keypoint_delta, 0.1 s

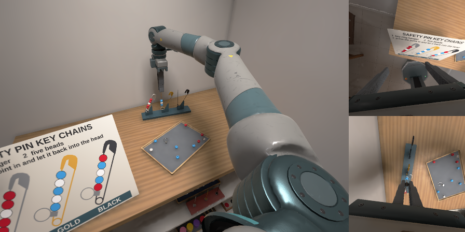R -70 409 784, 0 100 0, 28 0 -96, 14. L -403 230 151, 0 100 0, 67 0 74, 128. Base. Head -48 37. Camera 1402, 0 60 80, 100 0 0

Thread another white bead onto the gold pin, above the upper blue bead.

R500515500502500496499500504 L500500500500500500500500500 B500500500
